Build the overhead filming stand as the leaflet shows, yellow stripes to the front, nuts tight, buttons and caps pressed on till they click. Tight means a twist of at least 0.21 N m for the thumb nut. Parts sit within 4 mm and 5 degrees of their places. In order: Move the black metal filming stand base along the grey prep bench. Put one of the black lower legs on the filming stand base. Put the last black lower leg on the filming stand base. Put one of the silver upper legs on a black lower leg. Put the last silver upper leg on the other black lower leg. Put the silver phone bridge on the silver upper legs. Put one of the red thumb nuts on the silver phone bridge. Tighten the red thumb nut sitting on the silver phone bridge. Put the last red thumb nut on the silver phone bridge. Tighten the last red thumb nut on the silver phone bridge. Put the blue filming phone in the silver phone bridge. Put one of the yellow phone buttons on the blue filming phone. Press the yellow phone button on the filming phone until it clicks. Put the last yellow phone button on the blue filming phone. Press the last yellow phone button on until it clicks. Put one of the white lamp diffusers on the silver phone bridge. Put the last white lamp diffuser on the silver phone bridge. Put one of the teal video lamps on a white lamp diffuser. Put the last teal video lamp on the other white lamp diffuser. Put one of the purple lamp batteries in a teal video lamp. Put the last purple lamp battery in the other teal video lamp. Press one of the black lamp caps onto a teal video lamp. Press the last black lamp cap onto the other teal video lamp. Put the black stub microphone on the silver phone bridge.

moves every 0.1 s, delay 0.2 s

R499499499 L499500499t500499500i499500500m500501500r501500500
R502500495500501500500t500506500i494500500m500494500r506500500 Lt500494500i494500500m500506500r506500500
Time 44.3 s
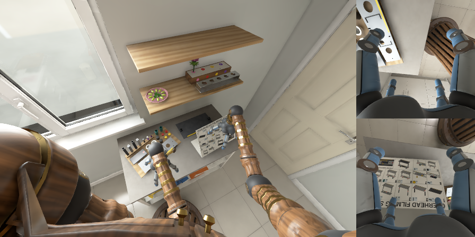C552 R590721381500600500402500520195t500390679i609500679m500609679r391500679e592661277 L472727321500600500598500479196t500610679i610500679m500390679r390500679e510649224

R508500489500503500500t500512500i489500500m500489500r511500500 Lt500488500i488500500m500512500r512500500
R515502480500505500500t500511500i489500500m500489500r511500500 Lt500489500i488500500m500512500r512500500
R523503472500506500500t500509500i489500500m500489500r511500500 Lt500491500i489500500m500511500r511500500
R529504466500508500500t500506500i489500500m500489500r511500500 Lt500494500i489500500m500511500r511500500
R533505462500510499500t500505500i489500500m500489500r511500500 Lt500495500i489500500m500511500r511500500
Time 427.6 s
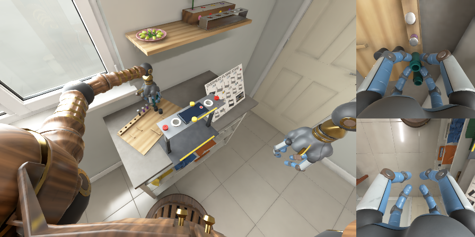C552 R622638306500600500518500598038t500471679i528500679m500529678r472500679e673575215 L449685439500600500400500496028t500525677i524500676m500477675r476500676e397590352

Lt500485491i477500486m500522486r524500486
Lt500477484i465500475m500534475r535500475
L499496499i468500478m500532478r533500477
L499492499
L499487499
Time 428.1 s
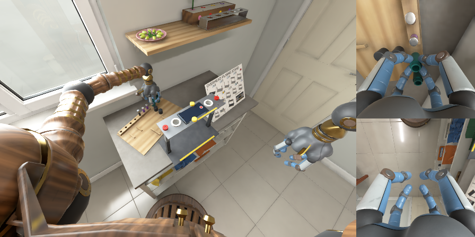C552 R622638306500600500518500598038t500471679i528500679m500529678r472500679e673575215 L449685439500600500400500496025t500522676i522500675m499478675r478500676e397590352

L500485499
L500485499i468501479
L499487499e501492502
L499491499e502492503
Le503497502
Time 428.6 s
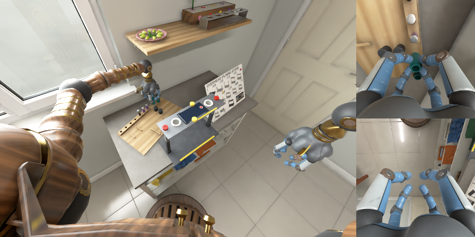C552 R622638306500600500518500598038t500471679i528500679m500529678r472500679e673575215 L449679439500600500400500496025t500522676i522499675m499478675r478500676e395588352

hold
hold
L502495493
L505489486
L507484480
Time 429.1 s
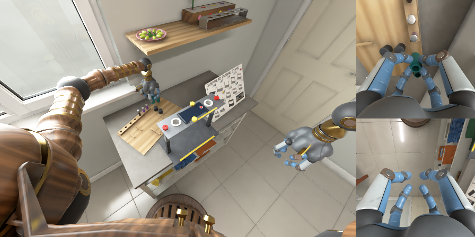C552 R622638306500600500518500598038t500471679i528500679m500529678r472500679e673575215 L450676438500600500400500496025t500522676i522499675m499478675r478500676e394585352

L510483473i469502479m502531479r533499477
L514485466
L518487461e487494493
L521490457e489495494
L523491455e492498495
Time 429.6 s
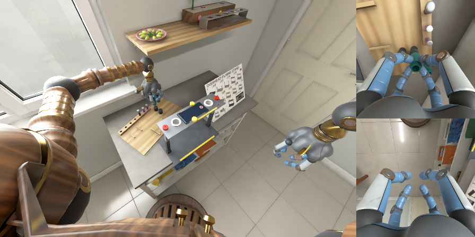C552 R622638306500600500518500598038t500471679i528500679m500529678r472500679e673575215 L456669425499600501400499496025t500522676i522500675m500478675r478500676e387583349

L523491455e494499496
L522489457e498498499
L521486460e499497500
L519481463e500494501
L517475467e500489502
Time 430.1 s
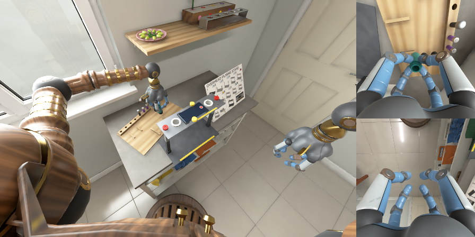C552 R622638306500600500518500598038t500471679i528500679m500529678r472500679e673575215 L469663400499600501400499496025t500522676i522500675m500478675r478500676e381580345

L515469470
L513464471
L512459473
L511457474e503478504
L511456475e505475505
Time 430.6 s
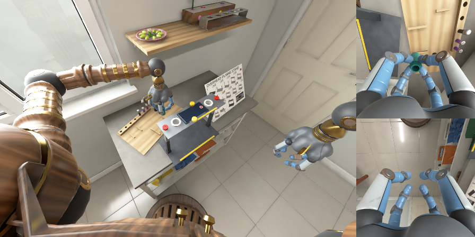C552 R622638306500600500518500598038t500471679i528500679m500529678r472500679e673575215 L477646384500600501400500496025t500522676i522500675m500478675r478500676e380572346

L512455474e506477506
L512456474e508477505
L512458474
L513462472
L515465470
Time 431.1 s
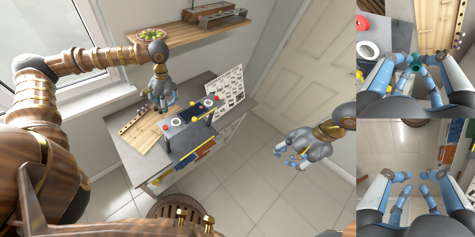C552 R622638306500600500519500598038t500471679i528500679m500529678r472500679e673575216 L484622370499600501400499496025t500522676i522500675m500478675r478500676e382558348

L517471468
L519476465e518482509
L520481463e521484510
L517490468e519490509
L513498476
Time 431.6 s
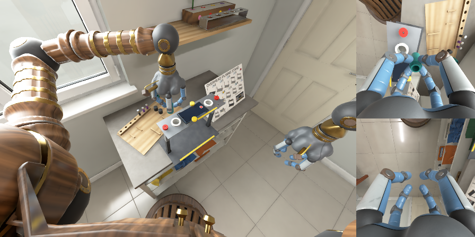C552 R622638306500600500518500598038t500471679i528500679m500529678r472500679e673575216 L492609355499600501400499496025t500522676i522500675m500478675r478500676e388550351

L507506485
L502511493
L500511497
L499508499
L499504499
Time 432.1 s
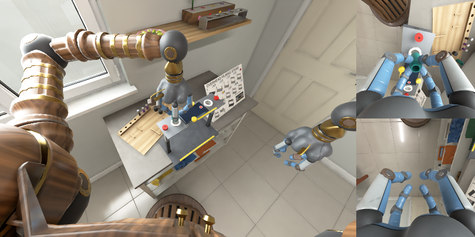C552 R621638306500600500518500598038t500471679i528500679m500529678r472500679e673575216 L498611346499600500400499496025t500522676i522500675m500478675r478500676e395549354

hold
hold
hold
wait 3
L498500499
hold
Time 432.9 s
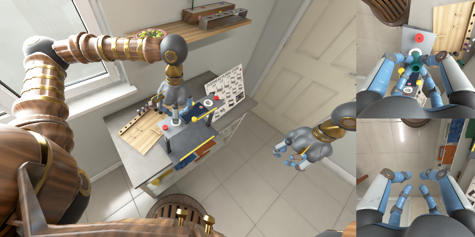C552 R622638306500600500518500598038t500471679i528500679m500529678r472500679e673575216 L498613346499600500400499496025t500522676i522500675m500478675r478500676e395550354

Lt500480487i468502478r533499476
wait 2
L499500499
L499502499
L499504499
L499504499
L499504499
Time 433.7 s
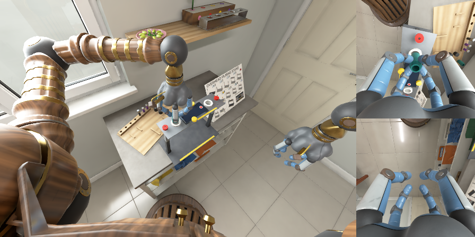C552 R622638306500600500518500598038t500471679i528500679m500529678r472500679e673575216 L498614346499600500400499496025t500522676i522500675m500478675r478500676e395551354

L499504499
L499504499
L499504499i468501478m501530480
L499505499
L498505499
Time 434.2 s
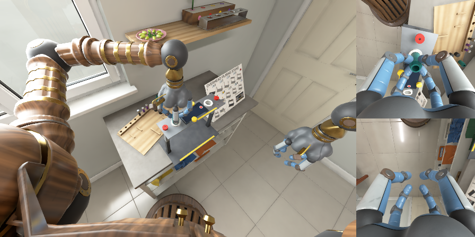C552 R622638306500600500518500598038t500471679i528500679m500529678r472500679e673575216 L498616346499600500400499496025t500522676i522500675m500478675r478500676e395553355

L498504499
L498504499
L499504499
L499505499
L499505499e499499500
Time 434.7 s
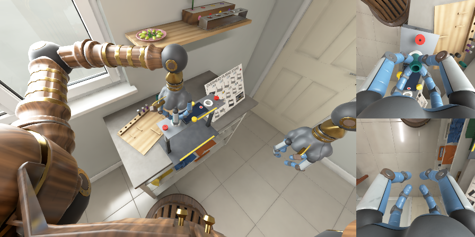C552 R622638306500600500518500598038t500471679i528500679m500529678r472500679e673575216 L498619346500600500400500496025t500522676i522500675m500478675r478500676e395555355

L498505499
L498504499
L499504499
L499503499
L499499499
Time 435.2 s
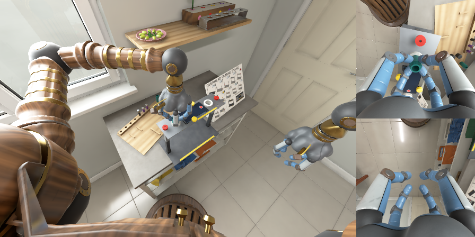C552 R622638306500600500518500598038t500471679i528500679m500529678r472500679e673575216 L498622346499600500400499496025t500522675i522500675m500478675r478500675e395555355

hold
hold
hold
L498500499
hold
Lt500482489i470501480m500528482r530499479
